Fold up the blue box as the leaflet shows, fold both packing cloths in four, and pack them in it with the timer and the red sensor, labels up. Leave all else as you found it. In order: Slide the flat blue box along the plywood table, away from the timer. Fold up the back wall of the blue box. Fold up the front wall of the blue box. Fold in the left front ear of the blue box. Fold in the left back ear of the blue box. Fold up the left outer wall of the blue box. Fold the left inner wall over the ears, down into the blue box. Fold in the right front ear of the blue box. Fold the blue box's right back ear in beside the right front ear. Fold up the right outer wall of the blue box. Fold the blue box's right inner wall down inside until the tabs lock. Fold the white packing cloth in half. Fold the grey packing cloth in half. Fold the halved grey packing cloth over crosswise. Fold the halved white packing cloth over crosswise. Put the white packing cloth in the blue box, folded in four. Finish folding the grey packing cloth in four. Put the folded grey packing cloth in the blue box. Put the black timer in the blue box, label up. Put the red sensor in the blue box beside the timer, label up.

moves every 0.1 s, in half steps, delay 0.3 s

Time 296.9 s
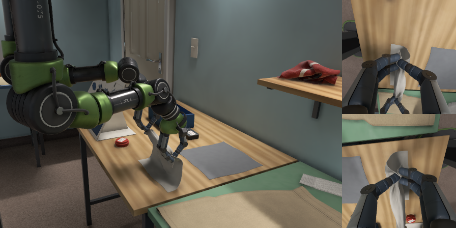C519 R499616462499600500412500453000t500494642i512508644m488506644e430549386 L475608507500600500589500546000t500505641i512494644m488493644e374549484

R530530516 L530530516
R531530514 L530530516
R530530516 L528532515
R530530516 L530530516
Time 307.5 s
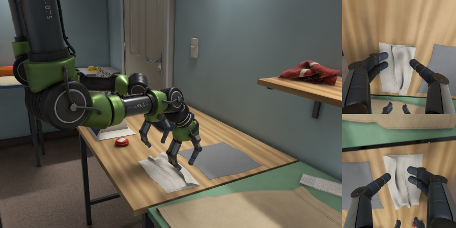C519 R508624464500600500412500453034t500475645i512525646m488526646e436549393 L483623503500600500589500546047t500533646i512468647m488468647e384549485

R497538505 L504540488
R496540503i500501500 L503542490
R496540503 L502544492
R497536501 L501542494
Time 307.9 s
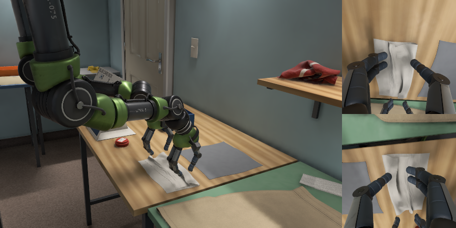C519 R508630465500600500412500453033t500475645i512524647m488526647e438549395 L485629502500600500589500546050t500534646i512467647m488467647e387549485

R498526499 L500530496
hold
L498504499
Rt500499501
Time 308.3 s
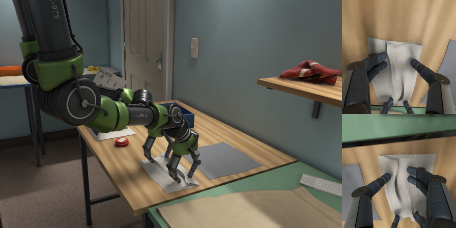C519 R508637465500600500412500453034t500474645i512525647m488525646e439548397 L486637500500600500589500546050t500534646i512467647m488467647e390549485

hold
Rm500500501
Ri500501501
Rt500497501i500503501m500502501 Lt500503500i500498500m500498500
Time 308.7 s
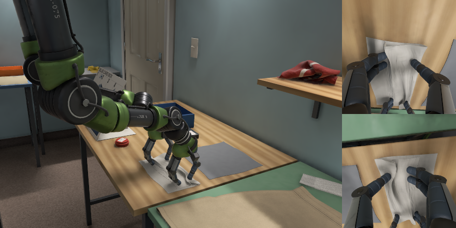C519 R508637465500600500412500453033t500474645i512525646m488525647e439548397 L486637500500600500589500546050t500534646i512467647m488467647e391548485

R498504499501502498500t500496500 Li500497500m500497500
Rt500494500i500506500m500505500 Lt500505500i500495500m500495500
R495504497t500496499i500506500m500505500 L494502499t500505500i500495500m500494500
R493504496t500496500i500509501m500507501 L492502498t500506500i500493500m500493500
R491502495t500497500m500507501 L490502497t500506500i500493500m500493500
R489502494t500495500i500510501m500509501 L490502497t500508500i500491500m500491500
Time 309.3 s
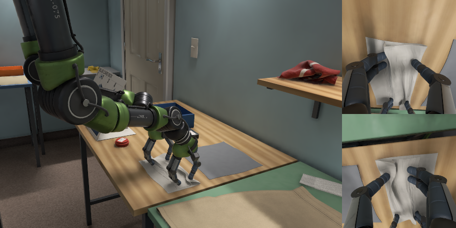C519 R508637466500600501411501454039t500470646i512526646m488527646e439548397 L486637500500600500589500546054t500537645i512465646m488465646e391549485

R490504493i500510501m500509500 L490502497i500492501
R492504493t500496500i500510500m500509500 Lt500508500i500491501m500491501
R492504493t500499500i500508500m500508500 L492502498
R491504495t500498500i500509500m500508500 L490502497t500507499i500491500m500493500
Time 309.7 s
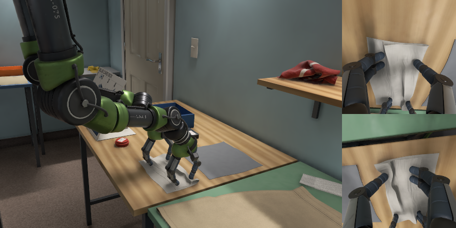C519 R507637465500600501411501454049t500466645i512532646m488532647e439549396 L485637500500600500589500546066t500542645i512459646m488459646e389549485

R491504495m500506500 Lt500503500
R491504495t500497500i500507500m500506500 L490502497t500502500i500493500m500494500
R492502493i500506501 L490502497t500499500i500497500m500498500
R492502493t500496500i500506501m500505501 L490502497t500499500i500498500m500498500
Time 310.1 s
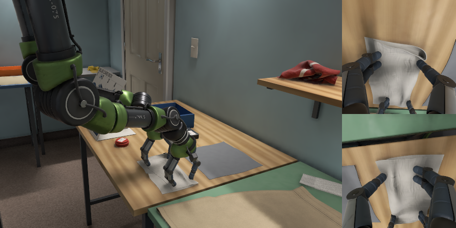C519 R506637465500600501411501454059t500463645i512540646m488540646e438549396 L484637500500600500589500546080t500550645i512453647m488452647e389549485

R491502495 L490502497i500502500m500502500
R491504495t500496500i500506500m500504500 L491502495t500495500i500503500m500503500
R489504494i500504500m500503500 L491502495t500492500i500505500m500506500
Rt500496500i500505500m500505500
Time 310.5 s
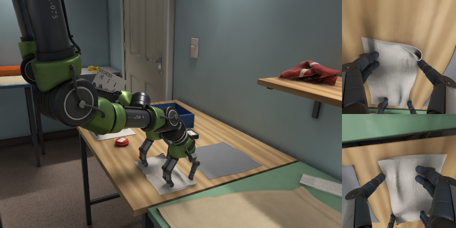C519 R505637464500600501411500454067t500460645i512544646m488544646e438549395 L484637499500600500589500546083t500550645i512450646m488449646e388549485

R490504493m500504500 L494502499i500504500m500504500
R492504493t500496500i500505500m500505500 Lt500498500i500504500m500504500
R492504493
R491504495i500503501m500503500
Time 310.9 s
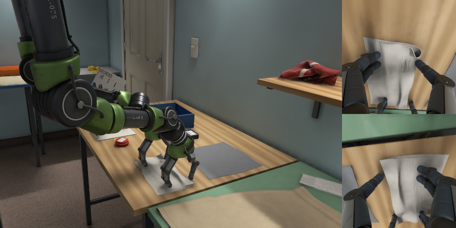C519 R504637464500600501411500454075t500455645i512548646m488547646e437549394 L482637499500600500589501546071t500542645i512454646m488454646e387549485

R491502495m500501500
R491502495i500501501
Ri500500501m500499500
hold
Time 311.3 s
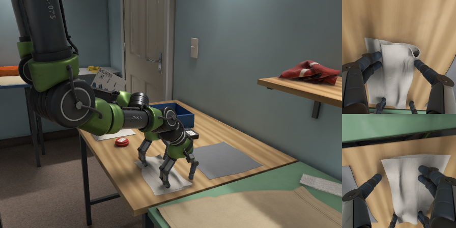C519 R504637464500600501411500454079t500453645i512549646m488549646e436549394 L482637499500600500589501546069t500541645i512456646m488455646e387549485

Ri500500501m500498501
Rm500498500
Ri500499500m500498500
Rm500498500
Lt500502501i500500501m500500501
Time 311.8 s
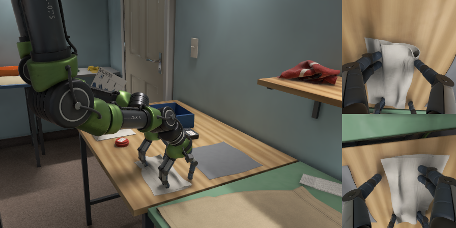C519 R503637463500600500411500454077t500453645i512547647m488547646e436549393 L482637499500600500589501546069t500541645i512456646m488455646e387549485

Lt500507501i500497501m500497501
Ri500499500m500498500 Lt500509500i500494500m500495500
Lm500495500
Li500494500m500495500
Ri500498500 Lt500502500
Li500496500m500497500
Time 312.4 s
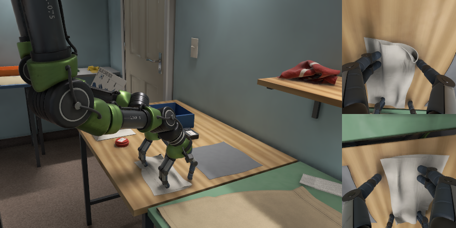C519 R503637463500600500411500454077t500453645i512547647m488547646e436549393 L483637499500600500589500546080t500549646i512452646m488452646e387549485

Lt500503500i500495500m500496500
L495502497m500496500
Rm500498500 Lt500504500i500494500m500494500
L493502496i500495500
Ri500498500 L492502498t500504500i500494500m500494500
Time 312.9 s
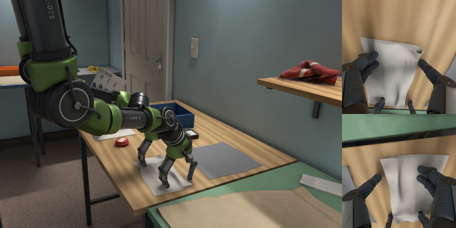C519 R503637463500600500411500454077t500453645i512547646m488546646e436549393 L483637499500600500589500546088t500553645i512447646m488447646e387549485

Rm500498501 L492502498500500500500i500495500
Ri500497501
L495502497
R499500497t500501500 L496498498t500497500i500503500m500503500
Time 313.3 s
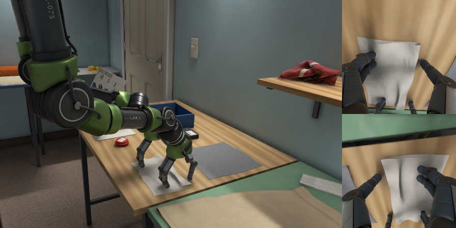C519 R503637463500600500411500454076t500453645i512547646m488546646e436549393 L482637498500600500589501546098t500557646i512441646m488441646e386549485

R499482497t500505500i500496500m500497500 L496486498i500505500m500505500
R499460497500500500500t500503500i500497500 L496472498t500495500i500505500m500505500
R498444499t500505500i500497500m500497500 L498460499501500498500i500506500m500506500
R497442496t500510499i500493499m500492499 L496458500t500497500i500503500m500503500
R497446494t500502500i500498500m500498500 L494456503t500489500i500509501m500509501
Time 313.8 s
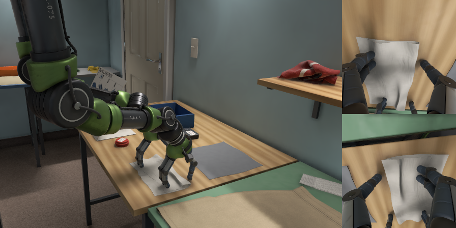C519 R503636463500600500411500454072t500455645i512544647m488544647e435549392 L481636498499600499589501546094t500555646i512444646m488444646e385549485

R498450492t500507500i500494500m500494500 L492456507t500495500i500506500m500506500
R497452489t500498500i500499500m500499500 L486458513t500497500i500505500m500505500
R495454488t500500501i500498500m500498500 L484458516t500495500i500504500m500504500
R495456484t500499500i500499500 L480458521t500486499i500509500m500509500
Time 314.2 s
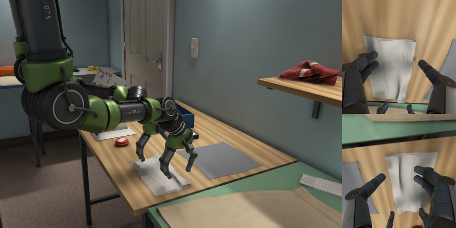C519 R503626462500600501411500454061t500461645i512540646m488540647e433549390 L481629498500600500589500546079t500547646i512451647m488451647e382549485

R495460484t500502500i500497500m500497500 L478456524t500496500i500505500m500505500
R494466478t500505500i500497500 L471458528t500498500
R494468478t500503500i500497500m500497500 L468458533i500503500m500503500
R494472474t500505500i500496500m500496500 L465458536t500497500i500502500m500502500
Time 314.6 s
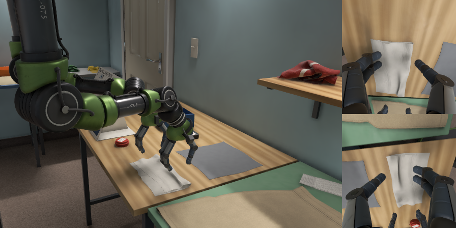C519 R502618460500600501411500454058t500462645i512537647m488538647e431549387 L478622501500600500589500546063t500538645i512458647m488458647e378549484

R494478474t500511498i500491499m500491499 L467460536t500500501i500503500m500503500
R494486481t500499500i500499500m500499500 L475472525t500501500
Rt500496500 L486486513
L495494504
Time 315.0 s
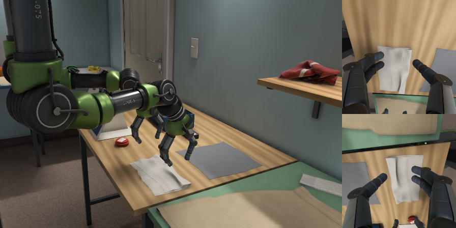C519 R501613456500600500411500454045t500469645i512532646m488532646e428549384 L473614508500600500589500546059t500538646i512461647m488461647e373549483

hold
hold
L498500499
hold
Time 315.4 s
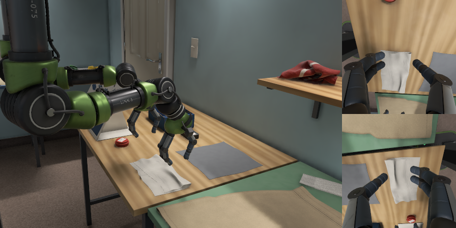C519 R501612455500600500411500454050t500466645i512533647m488533647e427549383 L471612510500600500589500546060t500539646i512462647m488462647e371549483

hold
L496500498
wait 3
R525494516t500502500i500498500m500498500 L528494511500498500500t500497500i500502500m500502500
R550490534500502500500t500505499i500496499m500495499 L558490522t500493499i500505499m500505499
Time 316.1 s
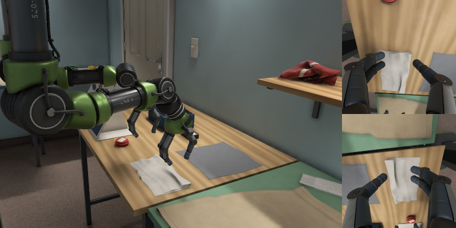C519 R501612455500600500411500454050t500466645i512533647m488533647e427549383 L471612510500600500589500546060t500539646i512462647m488462647e371549483

R571486550500504500500t500501500i500499500m500498500 L582484533500496500500t500497500i500502500m500502500
R578484554t500505500i500496500m500496500 L587486536500496500500t500492499i500507499m500507499
R578484554500504500500t500499501i500501501m500501501 L589484537500494500500t500501500i500501500m500501500
R576482553500504500500t500499500i500500501m500501500 L587484536t500500501
R574482552501506498500t500499500i500501500 L586482535501496498500t500502501i500500501m500499501
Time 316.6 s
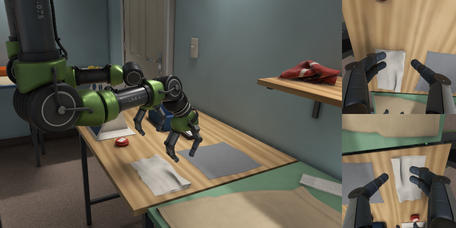C519 R509611461500600500411500455045t500468645i512531646m488530646e436549392 L480611513500600500588500547052t500534645i512465646m488465646e383549486

R574482552i500499500m500500499 L585482532501496498500i500500501
R574482552501504498500m500499500 L587482533501496498500t500496499i500503500m500503500
R576484553500504500500t500499500m500500501 L588482534501496498500t500497500
R576484553500504500500t500503500i500497499m500498500 L587482536500494500500t500495499i500504499m500504499
